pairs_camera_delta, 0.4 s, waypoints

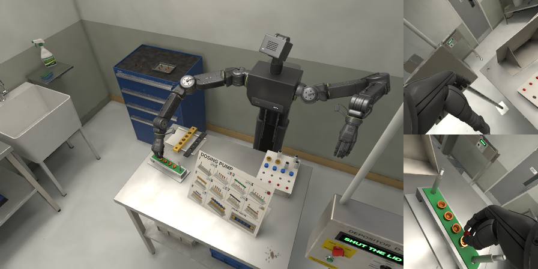R -241 126 1571, 6 68 73, -26 71 -65, 6, tips 12 30 104, 20 49 105, 5 48 105, -9 35 49, -18 34 45. L 603 54 1144, 5 69 72, 50 -64 58, 81, tips 13 10 103, 18 -89 104, 3 -90 105, -11 -90 102, -24 -88 86. Base. Camera 2197, -5 -69 -72

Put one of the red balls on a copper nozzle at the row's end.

R: position x=-13 y=+7 z=+12 rotation rx=-0.2 ry=-0.2 rz=+0.3 grip=-6 thumb thumb_x=+1 thumb_y=+6 thumb_z=-1 index index_x=-1 index_y=-4 index_z=-1 middle middle_x=+0 middle_y=-3 middle_z=-1 ring ring_x=+0 ring_y=+0 ring_z=+0 little little_x=+0 little_y=+0 little_z=+0 | L: position x=+0 y=+0 z=+0 | base forward=+0 left=+0 turn_left=+0.0
